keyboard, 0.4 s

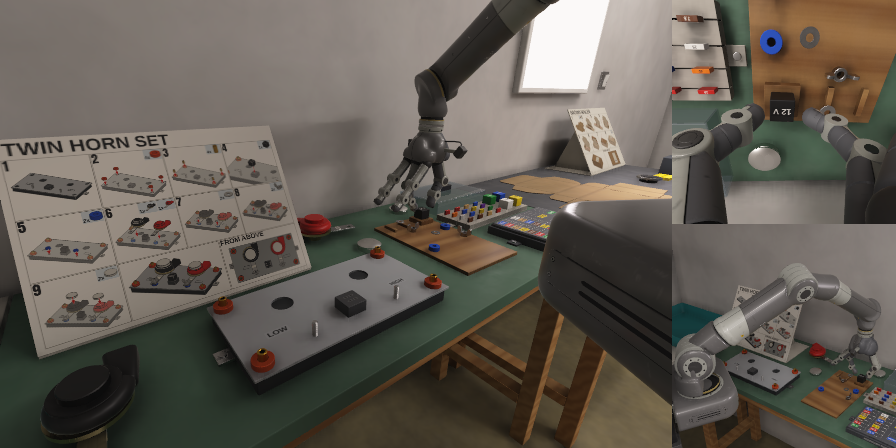R 226 261 857, -2 100 -2, -83 -3 -56, 39, tips 0 -33 176, 30 122 159, 0 30 178, -30 124 157. Camera 327, 0 36 93, 100 0 0

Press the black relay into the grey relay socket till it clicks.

> f17 x1
